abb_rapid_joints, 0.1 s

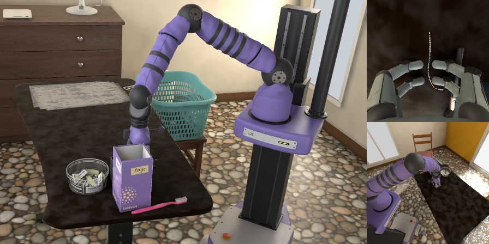R joints 69 58 39 98 -51 43 -52, 442 -346 -4, 0 0 -100, 68 73 0, 15, tips 19 -15 130, 18 16 130, -18 15 130, -18 -15 130. Torso joints 501. Camera 1627 326 824, -83 -36 -43, -43 90 8
MoveAbsJ [68.9,58.1,38.7,97.5,-50.5,43.4,-51.8], vmax, fine, tool0;
g_MoveTo 15.2;
Set_thumb [18.7,-15.4,129.8];
Set_index [18.4,15.8,129.8];
Set_middle [-18.4,15.2,129.8];
Set_ring [-18.4,-14.9,129.9];
Set_torso [500.5];

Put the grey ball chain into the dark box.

MoveAbsJ [68.7,58.6,38.4,97.5,-50.7,43.1,-51.7], vmax, fine, tool0;
g_MoveTo 6.8;
Set_thumb [18.7,-10.6,131.1];
Set_index [18.4,11.3,131.0];
Set_middle [-18.4,11.2,131.0];
Set_ring [-18.4,-11.0,131.1];
